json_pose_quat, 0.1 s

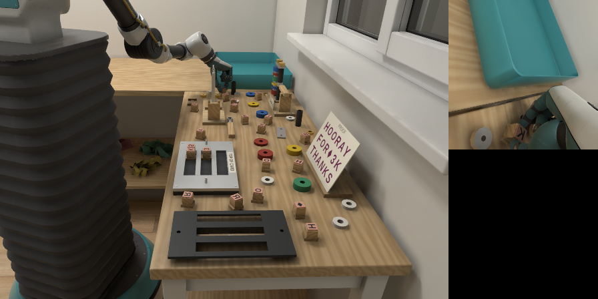R 587 -353 31, -13 -23 -97, 87 -50 0, 8, tips 15 30 124, 15 62 125, 6 44 70, -10 40 61, -21 40 55. Base. Camera -762 -771 473, 85 25 -46, 30 -95 2
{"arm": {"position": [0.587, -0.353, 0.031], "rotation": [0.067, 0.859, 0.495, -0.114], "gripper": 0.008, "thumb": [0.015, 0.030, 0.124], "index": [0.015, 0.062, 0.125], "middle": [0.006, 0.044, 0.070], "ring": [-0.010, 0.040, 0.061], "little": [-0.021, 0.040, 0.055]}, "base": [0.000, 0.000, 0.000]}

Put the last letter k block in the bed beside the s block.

{"arm": {"position": [0.587, -0.353, 0.047], "gripper": 0.000, "thumb": [0.016, 0.043, 0.121], "index": [0.017, 0.049, 0.121], "middle": [0.006, 0.043, 0.068], "ring": [-0.010, 0.040, 0.060], "little": [-0.021, 0.040, 0.054]}}
